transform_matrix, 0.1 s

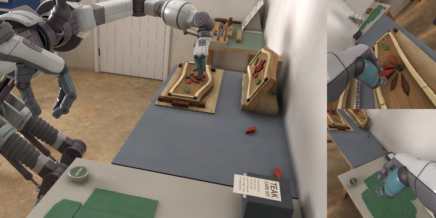R 401 -641 272, -1 1 -100, 94 35 0, 23, tips 21 36 154, 34 79 155, 9 80 155. L 742 256 68, 16 -3 -99, 5 100 -3, 6, tips 22 -39 153, 23 -77 155, 9 -55 85. Camera 721 -1272 609, -9 89 -44, 99 12 6
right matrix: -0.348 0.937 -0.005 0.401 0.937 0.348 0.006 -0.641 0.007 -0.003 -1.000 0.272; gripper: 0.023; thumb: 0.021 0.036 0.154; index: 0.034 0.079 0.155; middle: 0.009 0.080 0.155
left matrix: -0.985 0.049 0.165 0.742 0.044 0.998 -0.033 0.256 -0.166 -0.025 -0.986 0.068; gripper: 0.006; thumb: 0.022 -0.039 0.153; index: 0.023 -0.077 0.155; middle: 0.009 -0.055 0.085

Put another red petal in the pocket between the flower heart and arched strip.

right matrix: -0.348 0.937 -0.005 0.401 0.937 0.348 0.005 -0.640 0.007 -0.003 -1.000 0.273
left matrix: -0.985 0.050 0.166 0.742 0.043 0.998 -0.042 0.257 -0.168 -0.034 -0.985 0.061; gripper: 0.000; thumb: 0.022 -0.044 0.153; index: 0.024 -0.074 0.154; middle: 0.009 -0.055 0.084
